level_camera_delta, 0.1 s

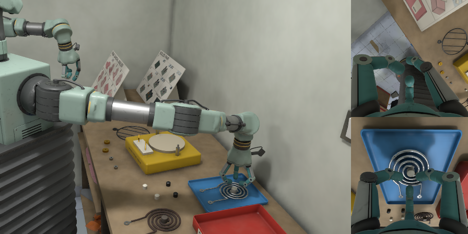R 277 710 1072, 0 100 0, -17 0 -99, 30, tips 0 -23 132, 20 12 132, -20 12 133. L -434 517 1553, 13 97 22, 96 -18 23, 10, tips 0 -1 147, 16 -9 108, -17 -9 108. Base. Camera 756, 3 40 92, 100 -8 0

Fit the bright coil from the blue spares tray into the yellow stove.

R500515497500500500501t500500500i500500500m500500500 L500500500t500500500i500500500m500500500 B500500500
